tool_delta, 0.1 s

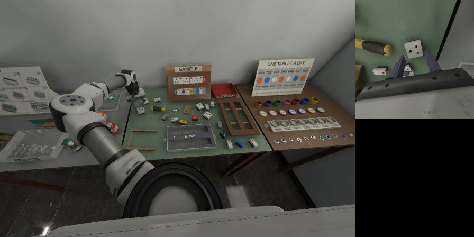R -262 587 559, 0 100 0, -91 0 -42, 51. Base. Head -4 53. Camera 650, 0 79 61, 100 0 0

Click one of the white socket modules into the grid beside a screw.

R501500502500500500500 B500500500 E499500
